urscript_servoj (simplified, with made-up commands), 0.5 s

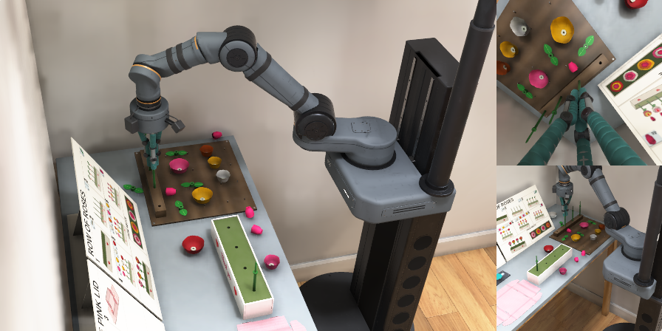R joints 16 -1 40 78 -21 75 -36, 626 -158 114, -1 -1 -100, 0 100 -1, 3. Torso joints 714. Base. Camera 821 1331 1332, -23 -74 -63, -96 27 5
servoj([0.2748, -0.0092, 0.6898, 1.3552, -0.3740, 1.3028, -0.6238])
rq_move(250)
set_torso([0.714])
set_base([0.000, 0.000, 0.0000])

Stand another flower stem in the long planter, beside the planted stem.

servoj([0.2109, -0.0380, 0.5166, 1.4784, -0.3950, 1.3658, -0.5540])
rq_move(255)
